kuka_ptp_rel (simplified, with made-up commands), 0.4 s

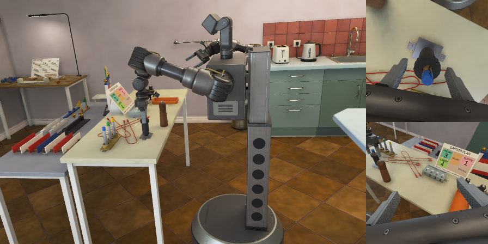R joints 87 126 -66 126 -37 33 -111, 330 -521 330, 79 44 -42, 58 -74 32, 110. L joints 111 -3 -117 88 -63 22 -165, 519 5 109, 0 0 -100, -24 97 0, 73. Torso joints 645. Base. Camera -52 1531 682, 21 -91 -35, -98 -20 -6

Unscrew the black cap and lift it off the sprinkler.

L: PTP_REL {A1 -1.77, A2 -0.41, A3 -0.90, A4 -0.51, A5 0.82, A6 -1.50, A7 -0.05}
L: GRIP(60.0)
